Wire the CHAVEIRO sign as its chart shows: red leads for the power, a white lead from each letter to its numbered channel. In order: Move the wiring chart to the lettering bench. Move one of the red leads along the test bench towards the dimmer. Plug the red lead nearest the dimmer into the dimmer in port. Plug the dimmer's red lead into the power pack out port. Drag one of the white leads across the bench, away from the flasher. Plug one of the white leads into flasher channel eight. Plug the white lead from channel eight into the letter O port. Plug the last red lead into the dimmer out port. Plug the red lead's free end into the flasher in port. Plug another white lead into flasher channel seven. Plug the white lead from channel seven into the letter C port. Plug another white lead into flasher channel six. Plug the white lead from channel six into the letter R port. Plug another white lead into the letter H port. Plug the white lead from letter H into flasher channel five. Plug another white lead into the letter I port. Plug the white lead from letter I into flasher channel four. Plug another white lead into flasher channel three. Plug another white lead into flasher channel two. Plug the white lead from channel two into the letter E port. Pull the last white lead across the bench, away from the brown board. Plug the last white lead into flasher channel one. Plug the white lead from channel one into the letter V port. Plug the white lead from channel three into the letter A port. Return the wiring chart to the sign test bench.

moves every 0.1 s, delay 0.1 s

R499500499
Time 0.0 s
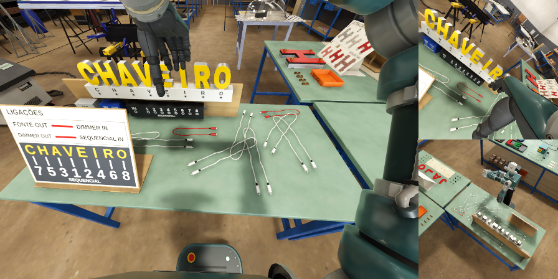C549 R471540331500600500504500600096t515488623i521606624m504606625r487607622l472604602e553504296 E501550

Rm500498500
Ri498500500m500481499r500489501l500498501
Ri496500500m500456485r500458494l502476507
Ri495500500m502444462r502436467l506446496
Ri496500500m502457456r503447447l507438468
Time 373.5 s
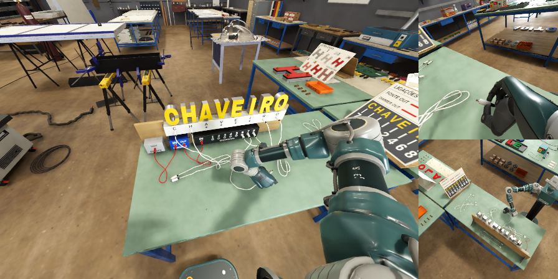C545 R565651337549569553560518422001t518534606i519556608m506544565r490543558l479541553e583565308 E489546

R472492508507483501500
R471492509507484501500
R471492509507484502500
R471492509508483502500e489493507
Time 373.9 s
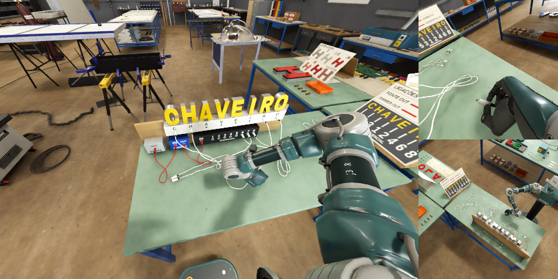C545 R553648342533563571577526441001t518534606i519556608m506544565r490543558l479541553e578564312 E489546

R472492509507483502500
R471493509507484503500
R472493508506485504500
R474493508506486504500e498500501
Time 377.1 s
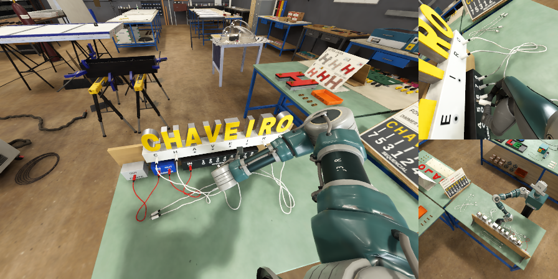C546 R528641351490549587590541487001t517534606i519556608m506544565r490543558l479541553e572563314 E489546

hold
hold
hold
hold
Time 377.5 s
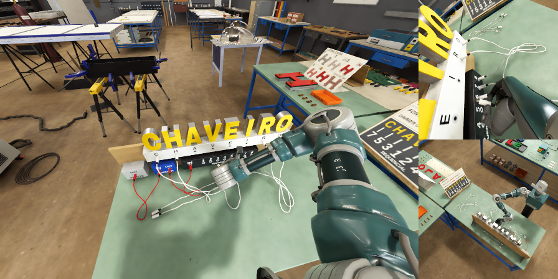C545 R528641352490549587590541487001t517534606i519556608m506544565r490543558l479541553e573563315 E489546

hold
R500486497498497497500
R500473495495494493500
R501474493493492490500
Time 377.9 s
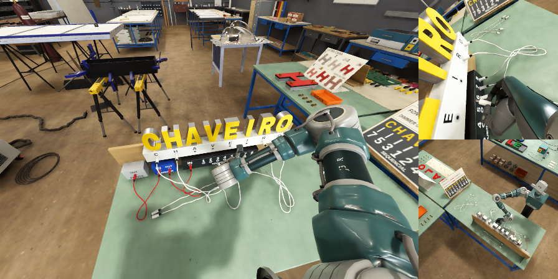C545 R528638351489551585592538489001t517534606i519556608m506544565r490543558l479541553e573561315 E489546

R501484492492491488500i501495498
R501493493491490487500i500496498
R500499493491490487500
R500504493492491486500
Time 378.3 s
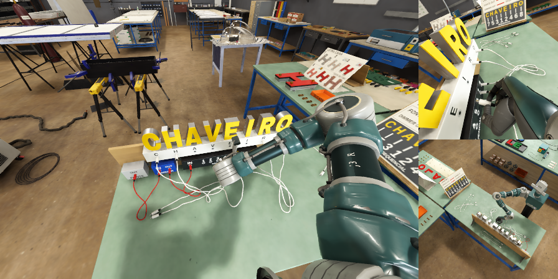C545 R529632348488564576598520498001t517534606i519556608m506544565r490543558l479541553e574553314 E489546

R501510494492492485500i501496498
R501517496492492485500
R500524498492492485500
R499533502493494486500
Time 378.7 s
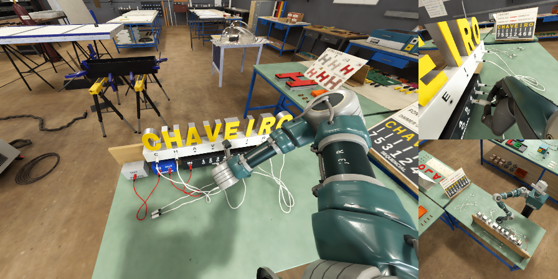C545 R529639346494575566600499510001t517534606i519556608m506544565r490543558l479541553e569553317 E489546

R499539505495495488500
R498538507497496492500
R498531508498498496500t501505498i501495497m500500499r499500499l500501499
R498518504t501506498i501494497
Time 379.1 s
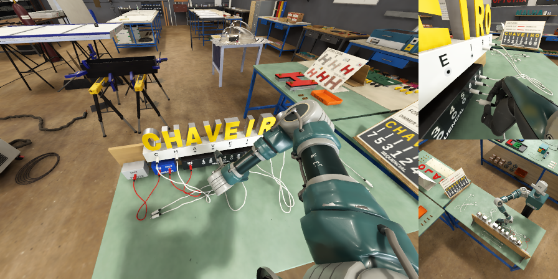C545 R529655348501580560597485517001t517534606i519556608m506544565r490543558l479541553e559562321 E489546

R499506500t501507497i501493496m500501498r500500498
Rt501506498i501494497l500500499
Rt500504499i500496498
R499498500m500500501r500500501
